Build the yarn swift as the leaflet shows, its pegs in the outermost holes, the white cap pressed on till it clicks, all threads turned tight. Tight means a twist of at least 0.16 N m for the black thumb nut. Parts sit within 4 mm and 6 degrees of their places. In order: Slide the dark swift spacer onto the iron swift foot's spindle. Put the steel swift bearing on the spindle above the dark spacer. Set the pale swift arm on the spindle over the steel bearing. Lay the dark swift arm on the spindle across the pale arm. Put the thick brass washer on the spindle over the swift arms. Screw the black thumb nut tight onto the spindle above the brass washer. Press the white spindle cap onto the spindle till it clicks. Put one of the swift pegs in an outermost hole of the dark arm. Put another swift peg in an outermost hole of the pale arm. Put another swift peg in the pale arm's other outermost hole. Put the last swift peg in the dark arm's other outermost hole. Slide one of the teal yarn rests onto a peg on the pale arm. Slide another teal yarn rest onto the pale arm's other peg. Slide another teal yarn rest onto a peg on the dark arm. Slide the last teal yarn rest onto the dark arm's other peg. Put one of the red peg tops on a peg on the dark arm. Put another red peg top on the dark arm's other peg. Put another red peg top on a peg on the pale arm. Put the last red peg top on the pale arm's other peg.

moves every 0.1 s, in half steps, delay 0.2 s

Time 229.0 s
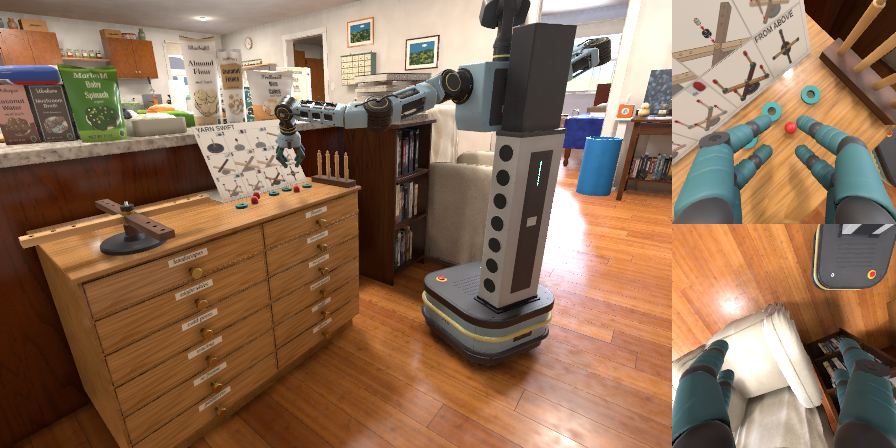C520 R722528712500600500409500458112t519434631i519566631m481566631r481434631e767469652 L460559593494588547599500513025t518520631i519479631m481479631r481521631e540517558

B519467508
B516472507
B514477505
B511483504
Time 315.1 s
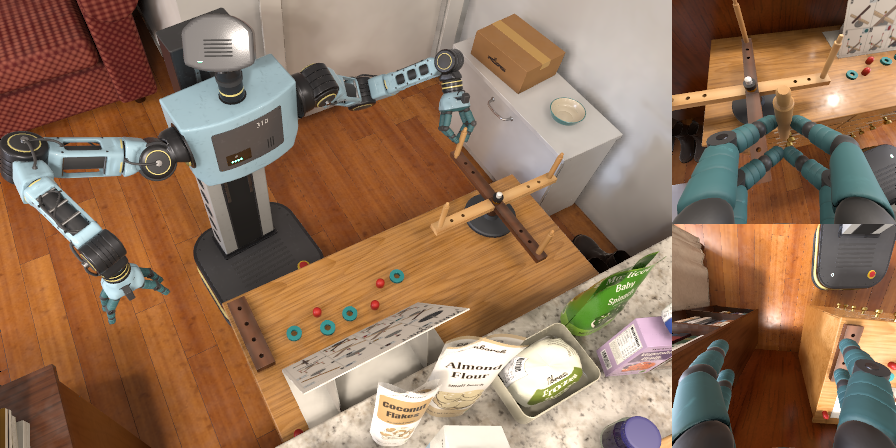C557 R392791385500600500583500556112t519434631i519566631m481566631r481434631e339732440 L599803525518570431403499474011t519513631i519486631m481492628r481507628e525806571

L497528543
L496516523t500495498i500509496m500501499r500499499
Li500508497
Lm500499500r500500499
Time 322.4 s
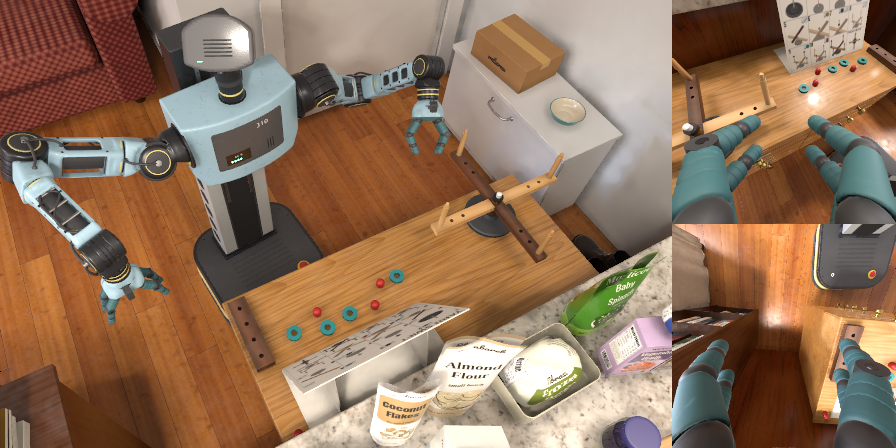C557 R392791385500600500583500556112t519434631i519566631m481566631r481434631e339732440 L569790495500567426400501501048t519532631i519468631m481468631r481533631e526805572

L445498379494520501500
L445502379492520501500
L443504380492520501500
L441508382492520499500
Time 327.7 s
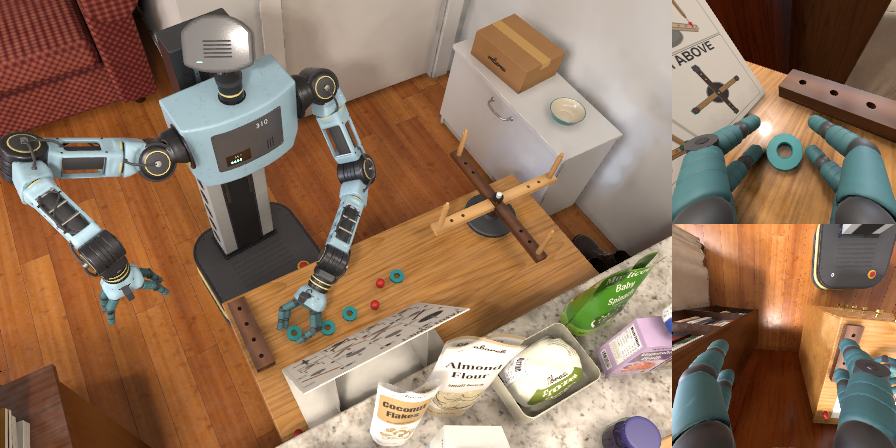C557 R392791385500600500583500556112t519434631i519566631m481566631r481434631e339732440 L481846388453556432418500557048t519532631i519468631m481468631r481533631e524815500

L498502502
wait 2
Lt500495500i500505500m500505500r500495500
hold
Lt500495500
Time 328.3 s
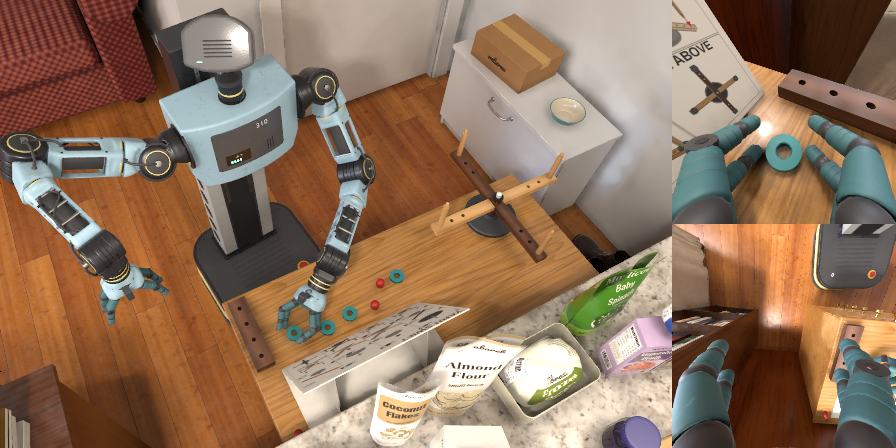C557 R392791385500600500583500556112t519434631i519566631m481566631r481434631e339732440 L481847388453556432418500557048t519532631i519468631m481467631r481532631e523815500

Lt500496500i500504500m500505500r500495500
Lt500498500i500502500m500502500r500498500
Lt500494499i500508499m500508499r500492499
L500494502t500490497i500514496m500515496r500485496
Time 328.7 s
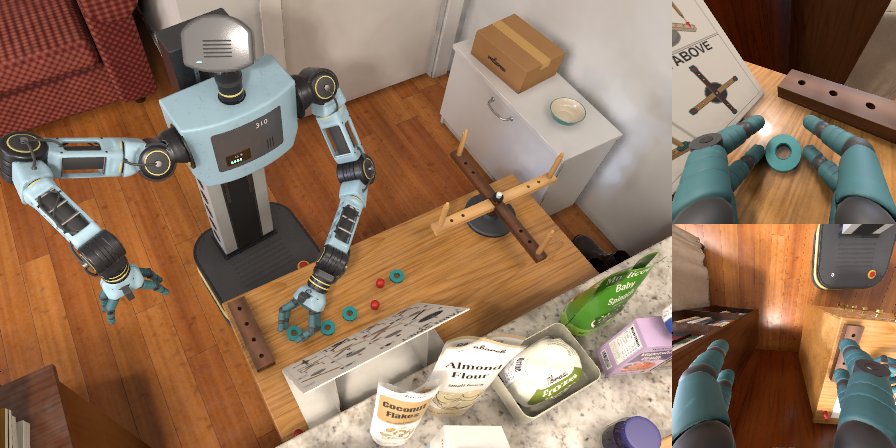C557 R392791385500600500583500556112t519434631i519566631m481566631r481434631e339732440 L480847388453556432418500557036t519526631i519474631m481471631r481529631e523815500

L500478502t500490497i500515496m500517496r500483496
L506466501t500505501i500495501m500501500r500499500
L519462504t500508502i500490503
L537460506
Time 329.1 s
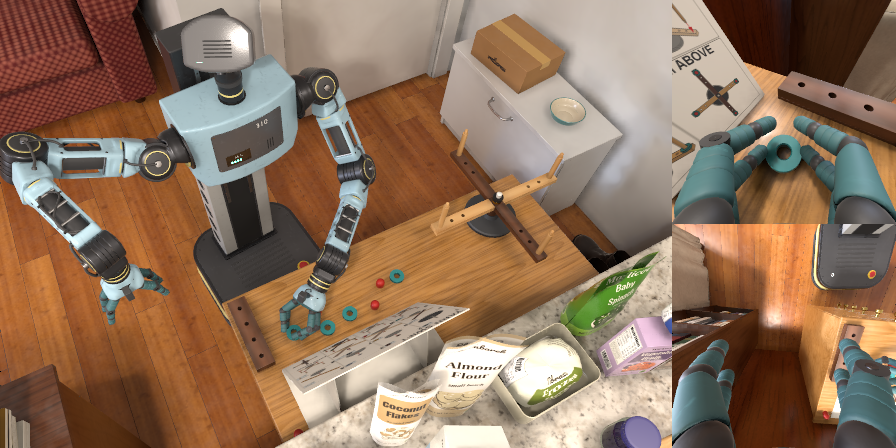C557 R392791385500600500583500556112t519434631i519566631m481566631r481434631e339732440 L481844388453556432418500557017t519518629i519485628m481474631r481526631e524815500

L557456508m500503500r500498500
L578448514500492502500r500497500
L595442520500480500500e546484531
L606436527500468500500m500504500r500496500e545486541
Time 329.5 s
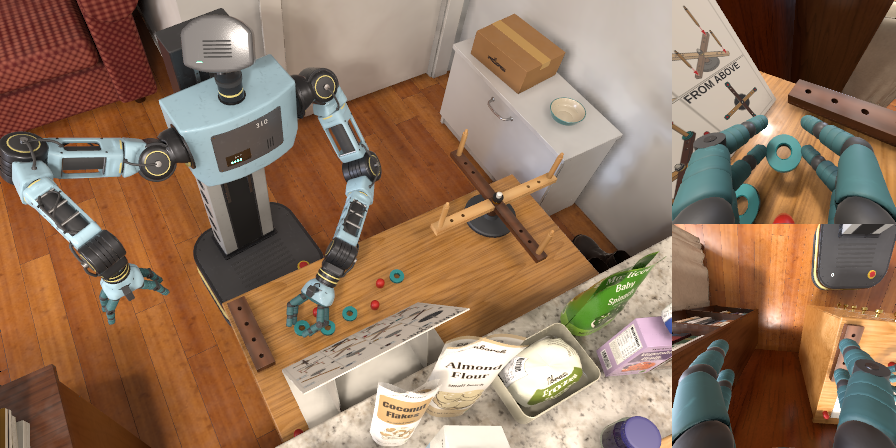C557 R392791385500600500583500556112t519434631i519566631m481566631r481434631e339732440 L490836389454556431417500555033t519525631i519475631m481473631r481527631e529813502

L610434530498460500500e539488546
L610436534498456500500r500496500e533492547
L611438536500456500500
L611440540500456500500m500505499r500495499
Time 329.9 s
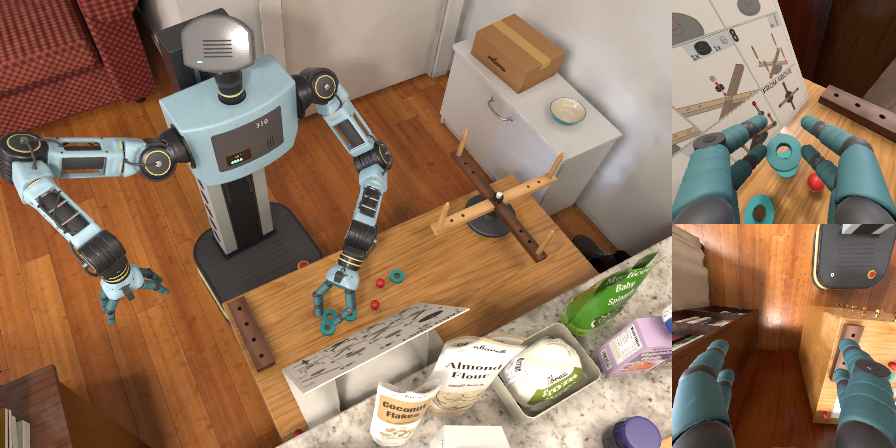C557 R392791385500600500583500556112t519434631i519566631m481566631r481434631e339732440 L510825393471556422406500535034t519525631i519475631m481473632r481527632e537811510

L611440544500456500500
L610444548500456500500
L610444550500456500500r500495499
L610446552500456500500r500494499
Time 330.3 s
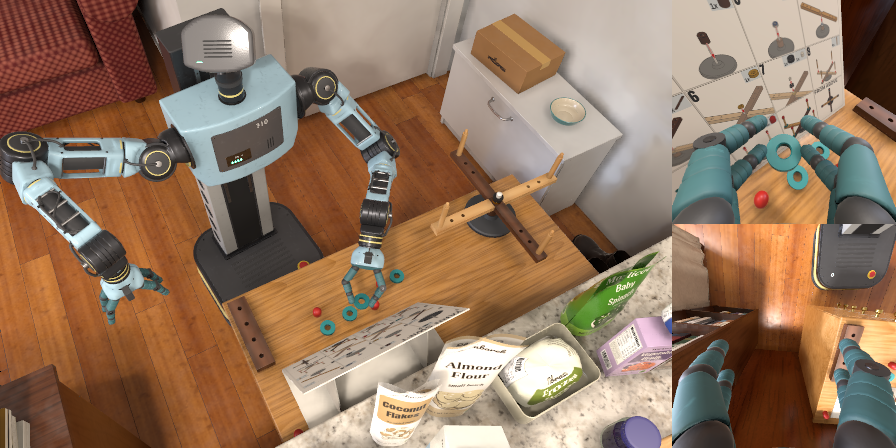C557 R392791385500600500583500556112t519434631i519566631m481566631r481434631e339732440 L530814400492556418400500509034t519525631i519475631m481473632r481527632e542809517

L609448555498454500500m500506498r500494498e522482534
L609450558500454500500
L609452560500456500500r500494498
L607454563500456500500
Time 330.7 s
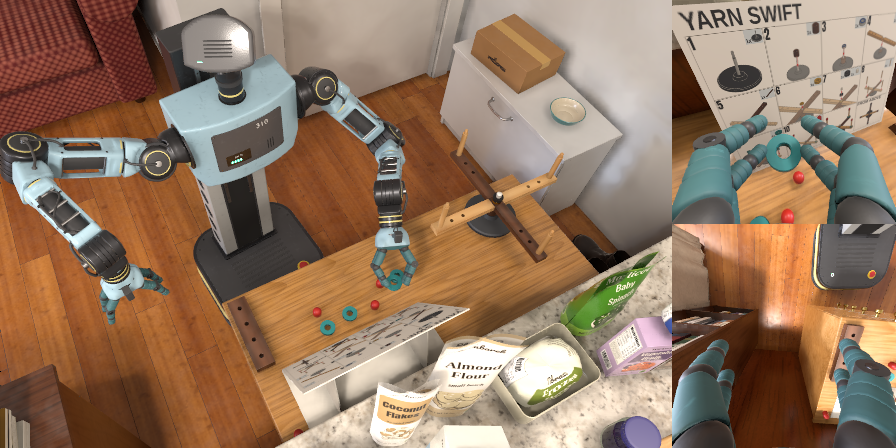C557 R392791385500600500583500556112t519434631i519566631m481566631r481434631e339732440 L551804409515556418402500482034t519525631i519475631m481473631r481526631e546806523

L606456565500456498500m500507499
L606458569500454500500r500493499
L607462573500454500500e517478524
L605464575500454500500e517476524
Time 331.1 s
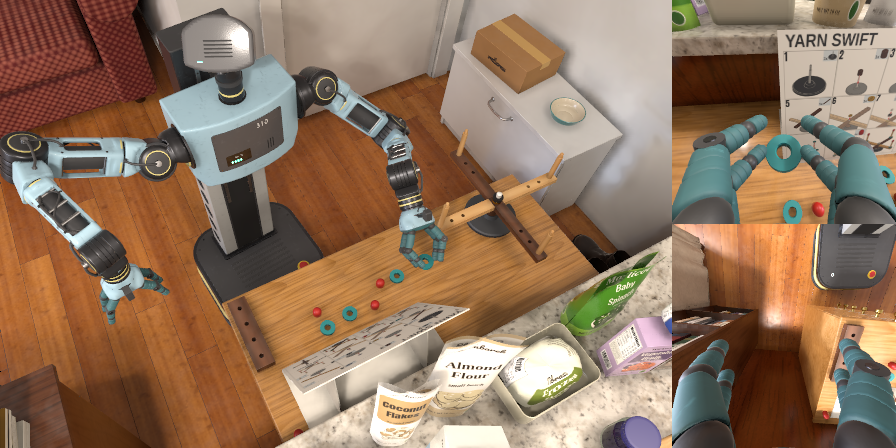C557 R392791385500600500583500556112t519434631i519566631m481566631r481434631e339732440 L571796420536556425410500456034t519525631i519475631m481474631r481526631e549803528

L605466575500454498500r500493498
L603468577502456500500m500508498
L601472579502456500500r500492498
L602474583500454500500e512478517
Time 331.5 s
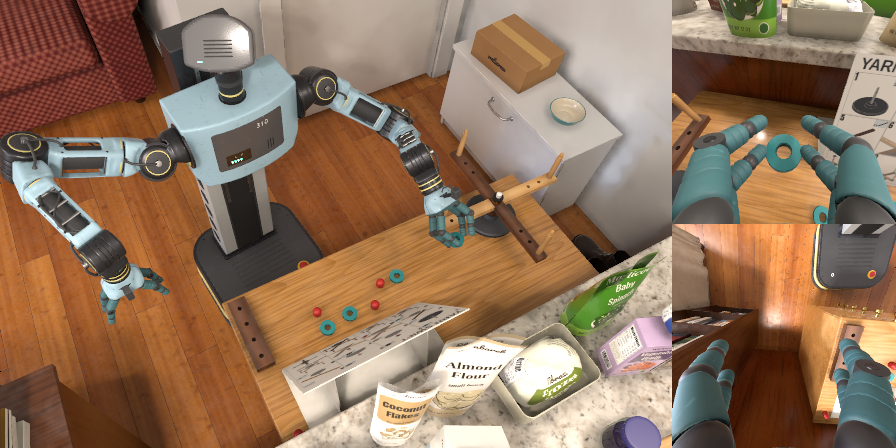C557 R392791385500600500583500556112t519434631i519566631m481566631r481434631e339732440 L590790433555556438425500434034t519525631i519475631m481474631r481526631e552799533

L602476585500454500500
L600478588500454500500m500508498
L598482588502454500500
L596486588502454498500m500509498e511480507
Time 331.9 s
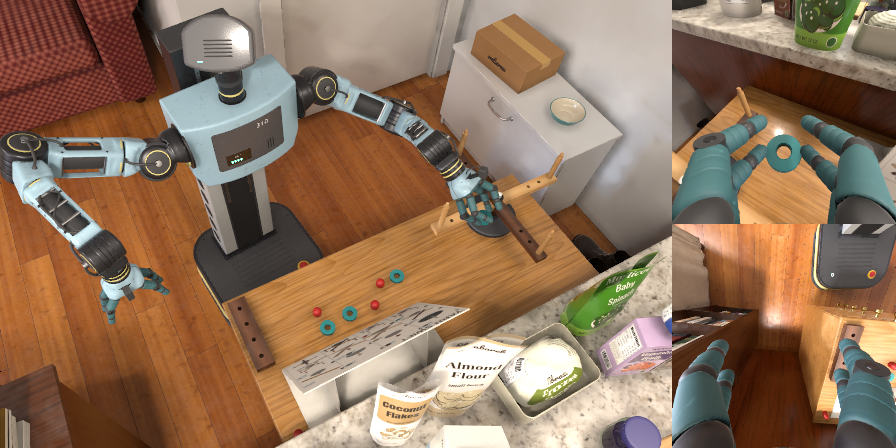C557 R392791385500600500583500556112t519434631i519566631m481566631r481434631e339732440 L609785448569556455446499416034t519525631i519475631m481474631r481526631e554795536

L596488590500456498500r500491498e511478507
L597492594500456500500e511480505
L595496594500456500500e510482499
L593498594502454500500e511480493
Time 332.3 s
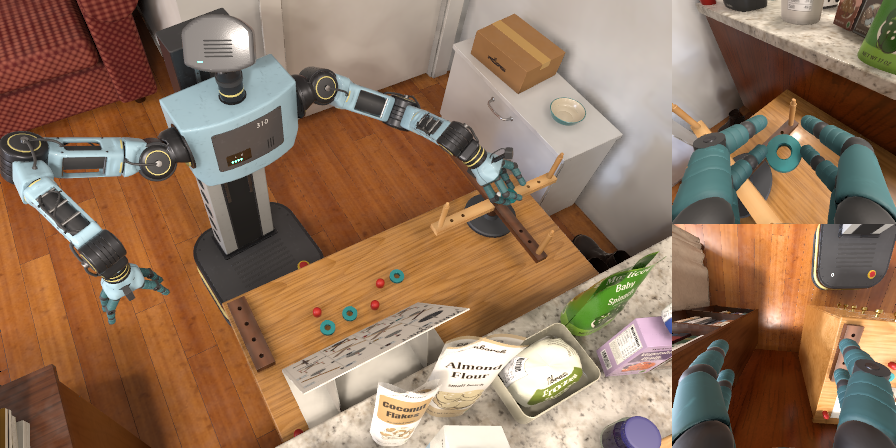C557 R392791385500600500583500556112t519434631i519566631m481566631r481434631e339732440 L628783464579556475470499404034t519525631i519475631m481474631r481526631e556791537

L591502595502454498500
L591506597502454498500
L591510597500456498500m500510498r500490498
L589514597500456500500
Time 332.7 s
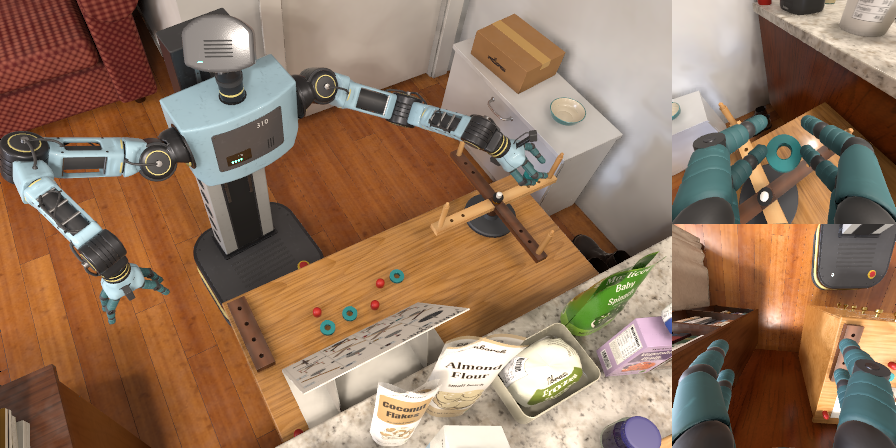C557 R392791385500600500583500556112t519434631i519566631m481566631r481434631e339732440 L645783481583556498498500400034t519525631i519475631m481474631r481526631e558788535

L589518597502458500500
L582522592502466500500
L576524584502480498500e510468485
L562524570
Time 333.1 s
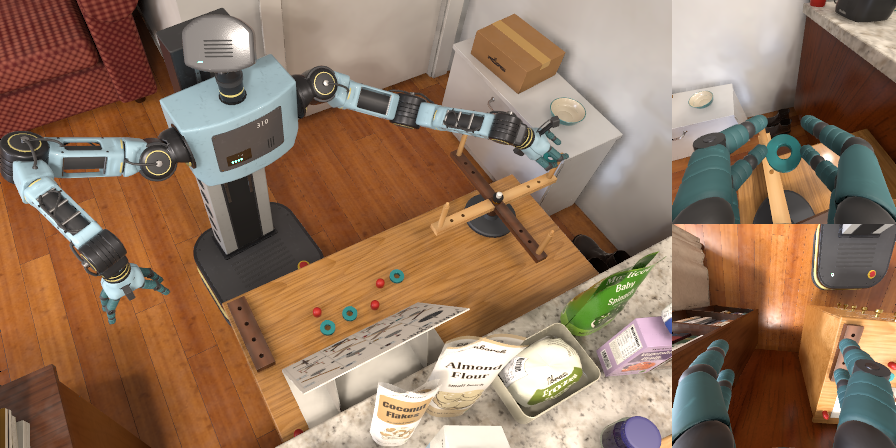C557 R393791385500600500583500556112t519434631i519566631m481566631r481434631e339732440 L662786498580557519523500403034t519525631i519475631m481474631r481526631e560783529

L550522555r500489498
L532516537m500511497
L516510518
hold
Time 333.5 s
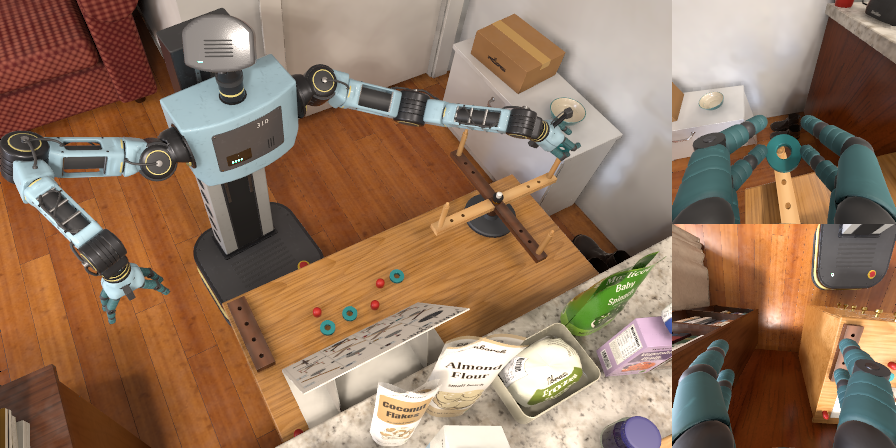C557 R393791385500600500583500556112t519434631i519566631m481566631r481434631e339732440 L672790509580556522527500404034t519525631i519475631m481474631r481526631e561778528

hold
hold
hold
hold
Lr500488497
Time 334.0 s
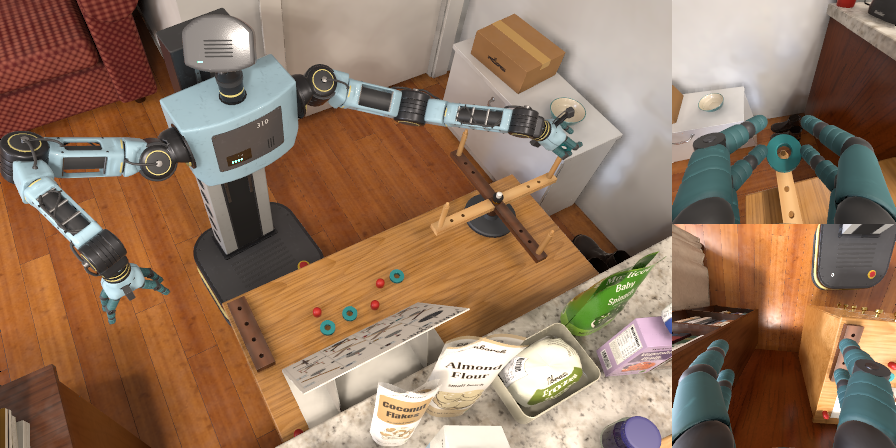C557 R393791385500600500583500556112t519434631i519566631m481566631r481434631e339732440 L673791509580556522526500404034t519525631i519475631m481474631r481526631e561778528

Lm500511497
hold
hold
hold
Lm500512497r500487497
L496496500
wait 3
L504512504
L509526505
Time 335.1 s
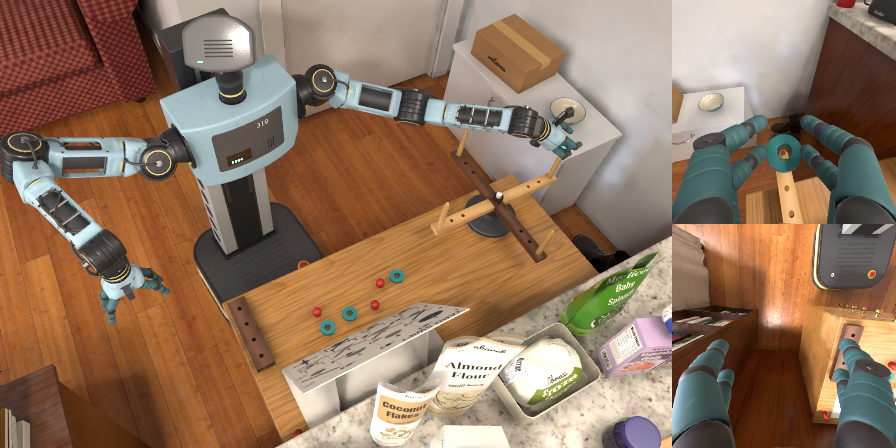C557 R393791385500600500583500556112t519434631i519566631m481566631r481434631e339732440 L673790509580556522526500404034t519525631i519475631m481474631r481526631e561779528

L509528505r500486496
L504522504
L500516502
L498514502
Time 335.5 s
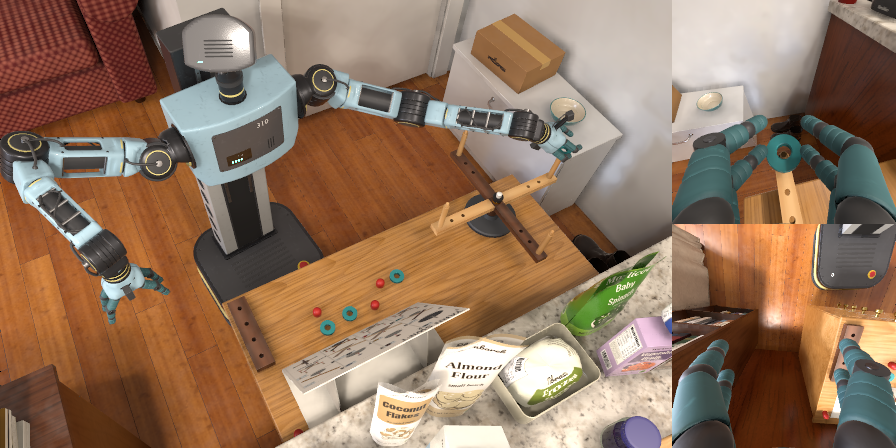C557 R393791385500600500583500556112t519434631i519566631m481566631r481434631e339732440 L674795510580556522527500404034t519525631i519475631m481474631r481526631e561779527

L498512502
L498512500m500513497
L498512500
L498512500
